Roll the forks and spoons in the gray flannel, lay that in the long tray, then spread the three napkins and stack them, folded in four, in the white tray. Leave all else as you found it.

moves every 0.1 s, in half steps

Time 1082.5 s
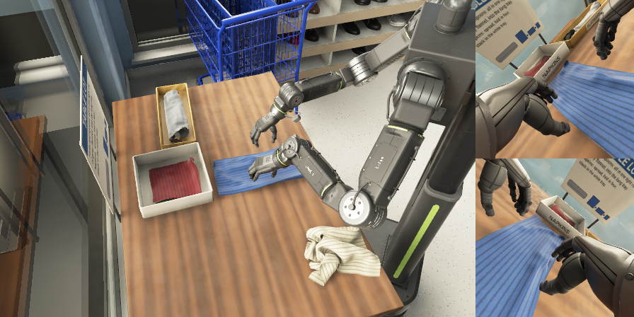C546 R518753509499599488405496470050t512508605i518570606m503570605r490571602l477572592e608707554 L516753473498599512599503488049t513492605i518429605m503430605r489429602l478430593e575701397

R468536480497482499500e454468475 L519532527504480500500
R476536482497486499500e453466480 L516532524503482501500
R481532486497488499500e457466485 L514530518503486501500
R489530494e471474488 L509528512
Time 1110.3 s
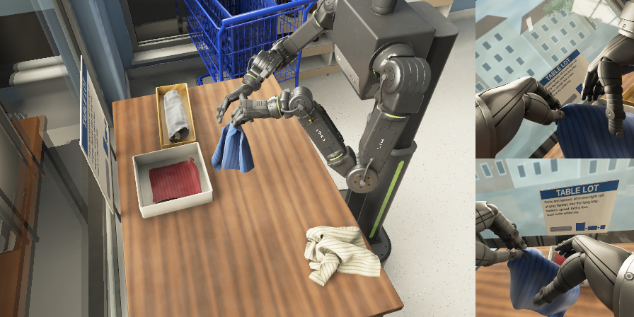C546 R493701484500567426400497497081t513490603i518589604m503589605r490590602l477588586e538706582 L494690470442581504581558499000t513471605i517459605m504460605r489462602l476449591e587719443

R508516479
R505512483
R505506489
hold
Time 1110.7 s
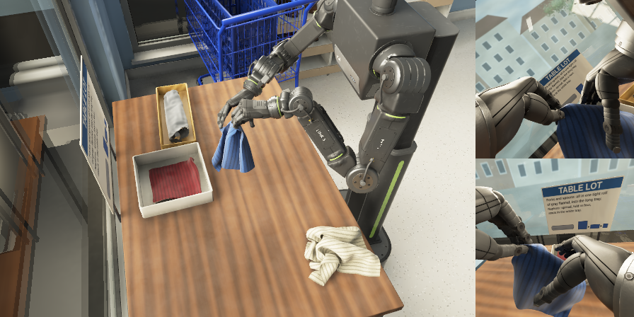C546 R494703481500567426400497497081t513490603i518589604m503589605r490590602l477588586e539707579 L494690470442581504581558499000t513471605i517459605m504460605r489462602l476449591e587719443

hold
hold
hold
hold
hold
hold
hold
hold
hold
hold
hold
hold
hold
hold
R502500501
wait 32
R500500500500496500500t500508501i500493501m500496500r500496500l500497502
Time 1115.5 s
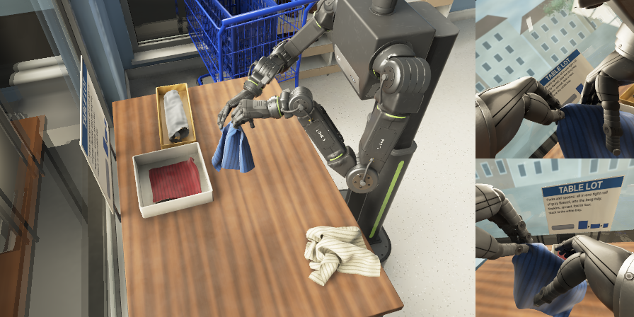C546 R494703481500567426400497497081t513490603i518589604m503589605r490590602l477588586e539707579 L494690470442581504581558499000t513471605i517459605m504460605r489462602l476449591e587719443

R498500499502494501500t500514501i500488501m500491500r500491500l500493504
R495502496502490501500t500515501i500486501m500488500r500488500l500491504
R495502496504488501500t500513500i500488500m500488500r500488500l500490504
R495504496504488501500t500513500i500488500m500488500r500488500l500491502
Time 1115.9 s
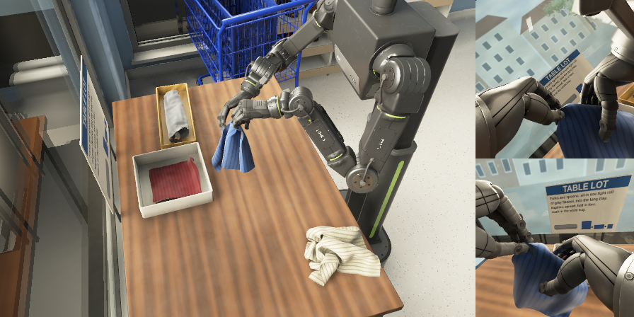C546 R493704480504568427400497492054t513507604i518572606m503575605r490576602l477577591e537706580 L494690470442581504581558499000t513471605i517459605m504460605r489462602l476449591e587719443

R495504496504488501500t500513500i500489500m500488500r500488500l500490501
R497504497502490501500t500514500i500488500m500488500r500488500l500487500
R497500497502492501500t500511500i500488500m500488500r500488500l500487500
Rt500510500i500487500m500488500r500488500l500487500
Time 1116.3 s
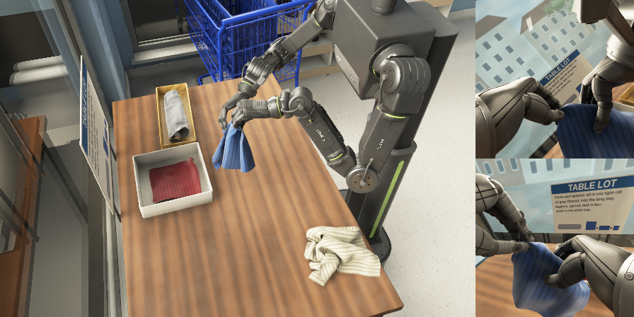C546 R492705480507569428401497486027t513521605i518559606m503562605r490562602l477563591e536705581 L494690470442581504581558499000t513471605i517459605m504460605r489462602l476449591e587719443

Rt500508500i500494500m500488500r500488500
R502500501t500503500i500495500m500494500r500494500
Rt500499500m500499500r500494500l500495500
Rt501508498i499492498m500498499r500493500l500492500
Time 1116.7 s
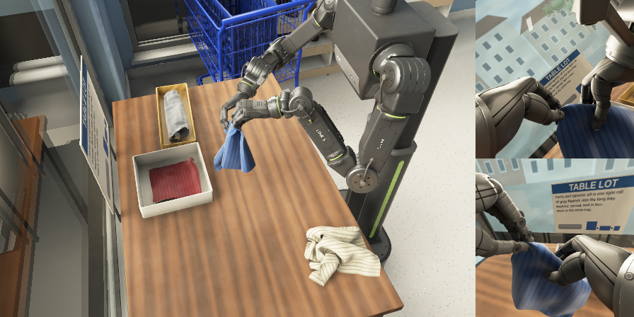C546 R492705479508569428401497486013t513526605i518551606m503553606r490551603l476553592e535704581 L494690470442581504581558499000t513471605i517459605m504460605r489462602l476449591e587719443

Rt502516495i499489497m500496498
Rt502518493i499490496m500495498
Rt501512496r500497499l500497500
Rt501506498i500494498
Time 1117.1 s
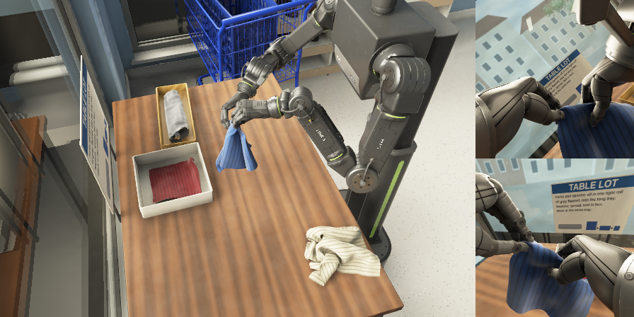C546 R492705479508569428401497486001t513534603i517547605m503548604r489546603l476546592e535704581 L494690470442581504581558499000t513471605i517459605m504460605r489462602l476449591e587719443

Rt500503499i500496499m500500501
Rt500501500
Rt500501500i500497499m500501501r500498500
Rt500499500r500498500l501499500
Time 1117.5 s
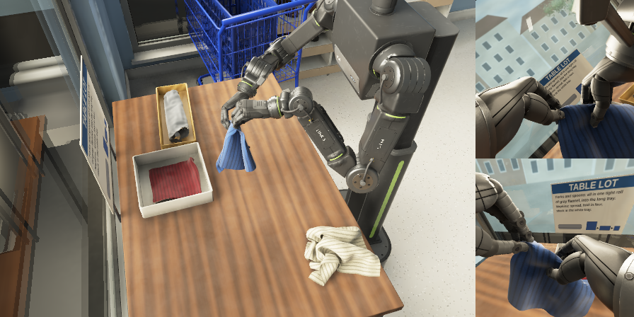C546 R492705479508569428401497486003t513532604i517547605m503549605r489545602l476545592e535704581 L494690470442581504581558499000t513471605i517459605m504460605r489462602l476449591e587719443

Ri500498500r500498500
hold
Rt500501500
Rt500500501
hold
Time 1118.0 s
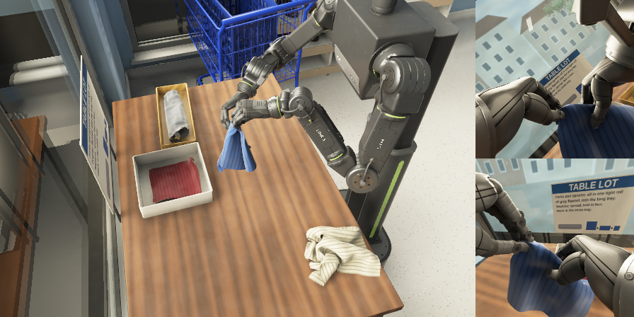C546 R492705479508569428401497486005t513530604i517547605m503549605r489543602l477545592e535704581 L494690470442581504581558499000t513471605i517459605m504460605r489462602l476449591e587719443

Rt500501500r500499500
Rl500499500
Rr500498500
hold
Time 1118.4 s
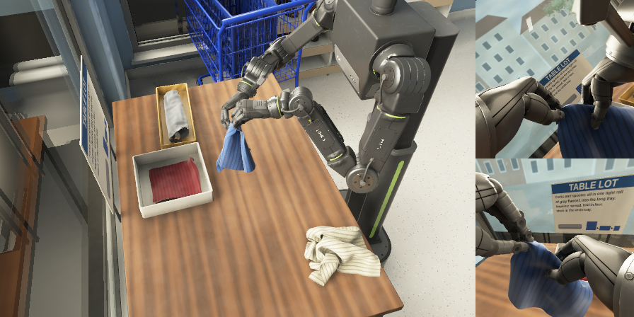C546 R492705479508569428401497486005t513530605i517546605m503549605r489543602l477544592e535704581 L494690470442581504581558499000t513470605i517459605m504460605r489462602l476449591e587719443

hold
hold
hold
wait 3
R502500501t500500499i500501500r500503500l499503500
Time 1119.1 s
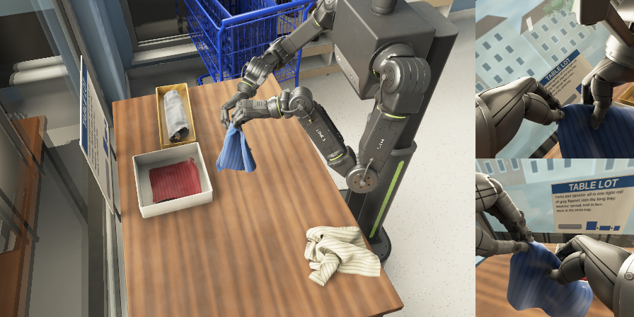C546 R492705479508569428401497486005t513530605i517546605m503549605r489542602l477544592e535704581 L494690470442581504581558499000t513470605i517459605m504460605r489462602l476449591e587719443

R501502502t500498500i500504500m500502500r500507500l499507500
R501504504500498500500t500497500i500505500m500503500r500509500l500509500
R500506508499498502500
R499508512499496502500r500505500l501505500
